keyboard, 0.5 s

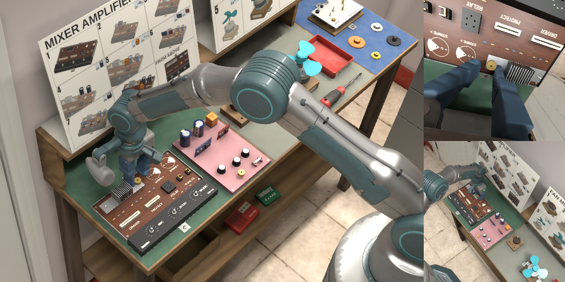R -84 1404 1014, 1 100 -1, -69 0 -72, 28. Base. Camera 1429, 6 77 63, 100 -8 0

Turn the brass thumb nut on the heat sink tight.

> d12 s4 B 0 0 0.1
